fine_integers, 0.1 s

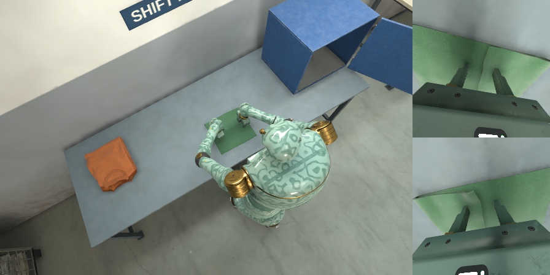R 487 -84 20, 7 7 -100, -100 3 -7, 56. L 493 109 18, 5 -7 -100, 100 -2 5, 54. Base. Camera -120 364 1547, 39 -10 -92, -48 -87 -11
48657,-8361,1996,-21214,21833,-16,5579,49283,10895,1818,21846,21360,-164,5411,0,0,0

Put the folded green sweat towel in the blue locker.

48689,-8356,1551,-21203,21834,-10,5580,49220,10906,1498,21840,21368,-167,5414,-1,11,0
